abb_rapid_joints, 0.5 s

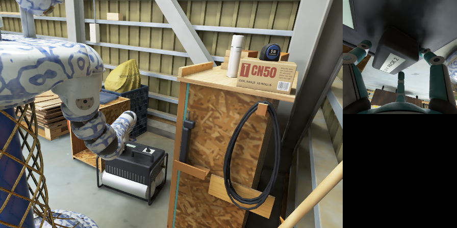R joints 22 12 -31 11 156 32 12, 719 184 363, -7 36 -93, -99 -15 2, 100, tips 0 -73 145, 37 29 151, -44 30 148. Torso joints 182. Camera -381 -831 1201, 83 44 -34, 49 -87 8
MoveAbsJ [22.3,12.3,-31.3,11.3,155.7,32.2,11.9], vmax, fine, tool0;
g_MoveTo 99.5;
Set_thumb [0.0,-73.4,145.4];
Set_index [37.0,29.4,151.4];
Set_middle [-43.5,29.7,148.1];
Set_torso [181.5];

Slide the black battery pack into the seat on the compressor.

MoveAbsJ [21.9,12.0,-33.4,13.4,151.7,34.8,10.7], vmax, fine, tool0;
g_MoveTo 142.1;
Set_thumb [0.0,-81.9,146.6];
Set_index [78.2,43.8,143.0];
Set_middle [-71.2,41.3,146.2];
